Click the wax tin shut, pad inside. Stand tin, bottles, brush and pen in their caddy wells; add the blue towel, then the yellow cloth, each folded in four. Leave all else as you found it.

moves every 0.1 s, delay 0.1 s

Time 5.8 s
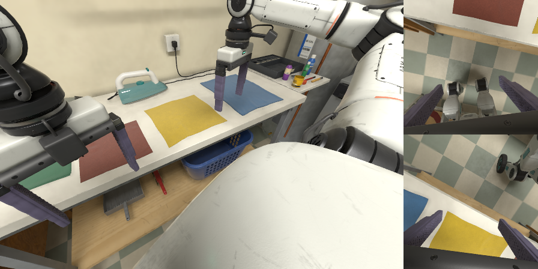C542 R523570371500600500439500421128e587515333 L451571288500600500561500579128e411509225 E448543

hold
R500497500 L500497500
R500490500e500490500 L500490500e500491500
R500483500e500482500 L500483500e500482500
R500480500e500480500 L500480500e500479500
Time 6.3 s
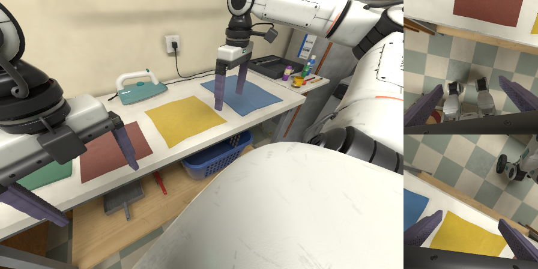C542 R523569371500600500439500421128e587515332 L451571288500600500561500579128e411510225 E448543

R500483500e500482500 L500483500e500482500
R500489500e500489500 L500489500e500488500
Re501496500 L500497500
hold
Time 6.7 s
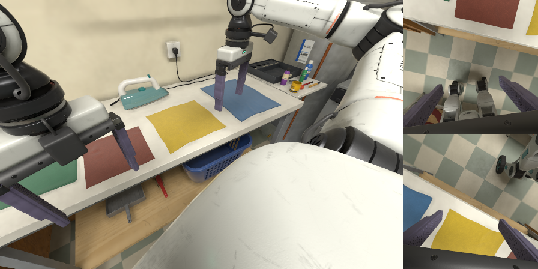C542 R523570371500600500439500421128e587514333 L451571288500600500561500579128e411509225 E448542

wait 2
R500500500
hold
R500501502501499500500
R499503504503496500500
R498505507505493500500e501500499
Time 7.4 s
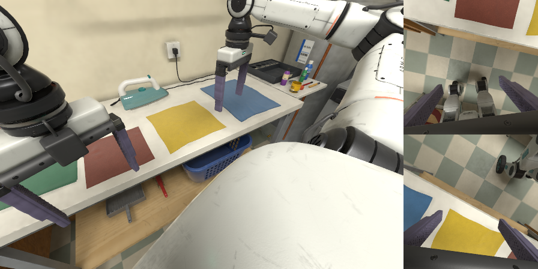C542 R523570371500600501439500421128e587515333 L451572288500600500561500579128e411509225 E448543

R497506510507490500500e502499498
R496507512509487500500e503499497
R494508514511484500500e504501497
R493508515512481499500e505502497
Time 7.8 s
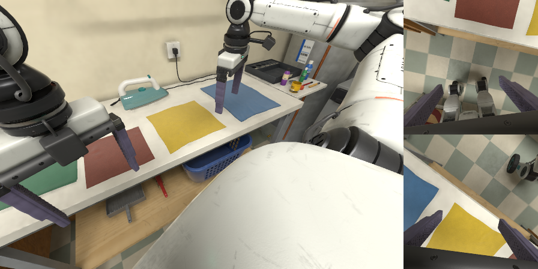C542 R522573376499599511452509413128e588515332 L451572288500600500561500579128e411509225 E448543

R490508516514477499500
R486507517516474498500
R483505515518470497500e506503495
R478504512519467496500e507504495
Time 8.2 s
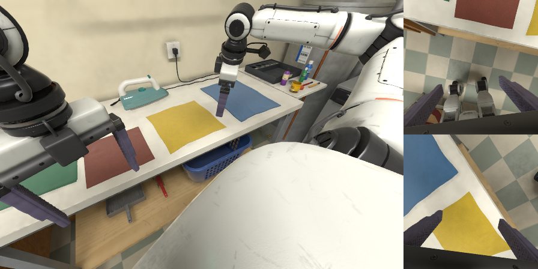C542 R518576383494595531484529406128e590516331 L451572288500600500561500579128e411509225 E448543

R473502508521463496500e508505494
R467500501522460495500e510504493
R461494495525459495500e509504493
R460482496526466501500e508501491
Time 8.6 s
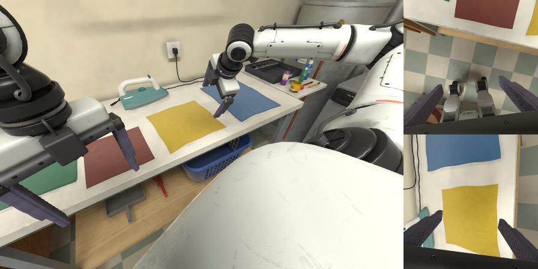C542 R506577386476583551537556426128e593518328 L451571288500600500561500579128e411508225 E448543

R466464505524480511500
R475448512520492521500
R480441509515495526500e514487478
R483442499511492525500e513485476
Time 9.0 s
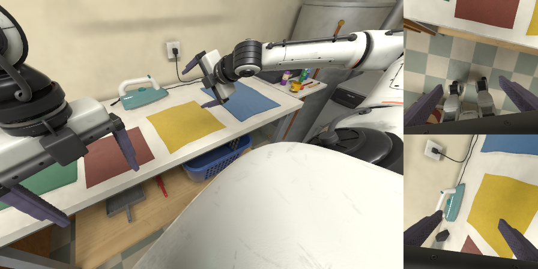C542 R491563387447554565546583468128e598517323 L451572288500600500561500579128e411509225 E448543

R486449486508488522500e513487474
R489458474505485519500e513490473
R494470465501482514500e514493471
R500482459497481509500e514496470
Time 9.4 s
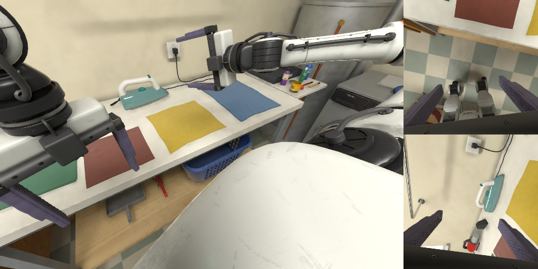C542 R484540382423524559518597484128e604511312 L451571288500600500561500579128e411508225 E448543

R504490458499480503500e513502473
R503492458509477497500e513513481
R502496461521474491500e511523491
R506503466528474488500e509528497
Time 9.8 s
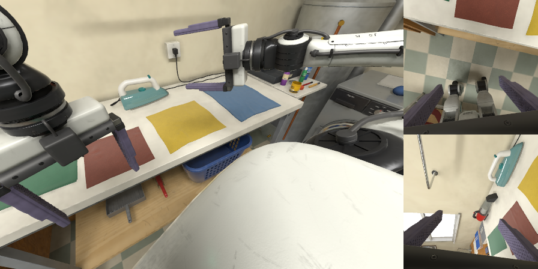C542 R485534363408519533517598493128e610512300 L451572288500600500561500579128e411509225 E448543

R512514472529475486500e508531500
R518523479528478483500e505529502
R523531487526481481500e503528503
R527535496523483480500e501526506
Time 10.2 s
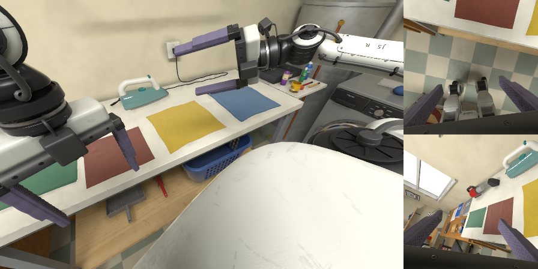C542 R491540351405531508531585542128e614525299 L451571288500600500561500579128e411509225 E448543

R532538504521486479500e500525506
R536538510519489478500e499522506
R538536514516492478500e498521506 Le500502500
R539532518514494478500e497519507
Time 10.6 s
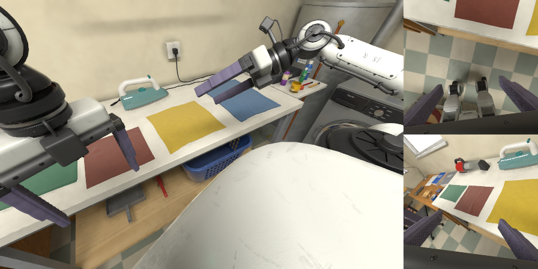C542 R505556351418557504541554573128e614536300 L451572288500600500561500579128e410509225 E448543

R539528519512495479500e496517508
R539525519509497480500e496516508
R538521519507499482500e495515508
R536517517506499483500e495512508
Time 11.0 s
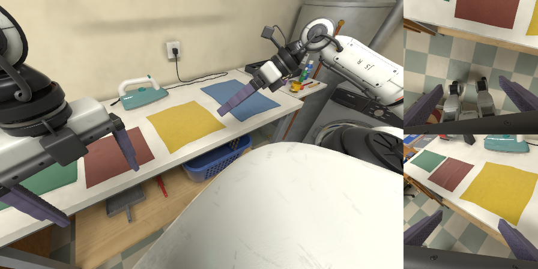C542 R523569359439579511548526584128e613545302 L451571288500600500561500579128e410509225 E448543

R532513515505500485500e497509505
R528509512504501487500e496508506
R524507510503501489500e496507506
R520506508502501491500e498505503
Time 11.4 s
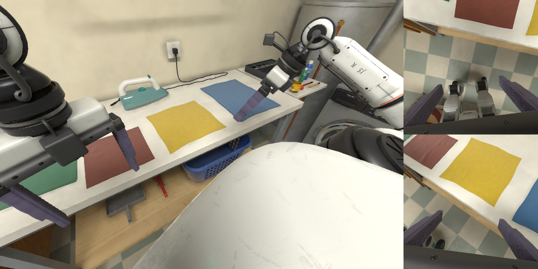C542 R537576366458589518552508585128e611550305 L451571288500600500561500579128e410509225 E448543

R516504505501501493500e498504503
R510502503500501496500e498503503
R505501502500500498500e499501502
hold
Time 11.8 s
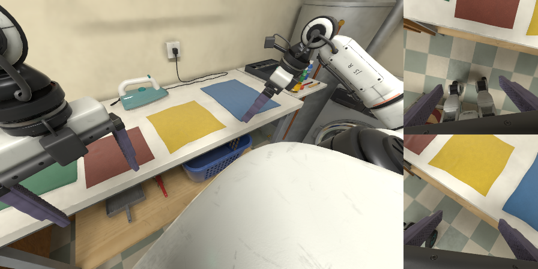C542 R544578369467592520554501584128e610552306 L451571288500600500561500579128e411509225 E448543

hold
hold
B500500497
B500500490
B500500481
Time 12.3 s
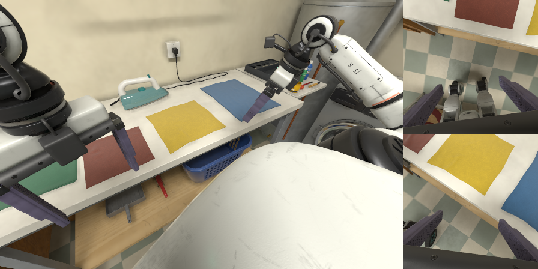C542 R545578369468593520553500585128e610552306 L451571288500600500561500579128e411509225 E448543

B500500472
R501500500 B500500463
B500500454
R501500500 L501500501 B500500446
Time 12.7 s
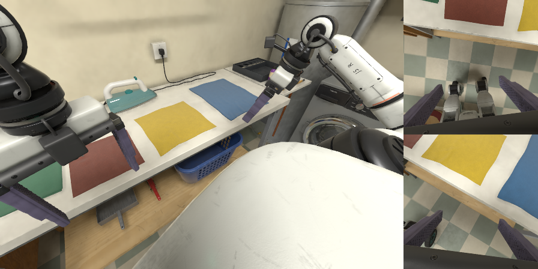C542 R545578369468593520553500585128e610552306 L451571288500600500561500579128e411509225 E448543

R501500500 B500500440
R501500500500501500500 B500500434
R501500500 B500500429
B500500426
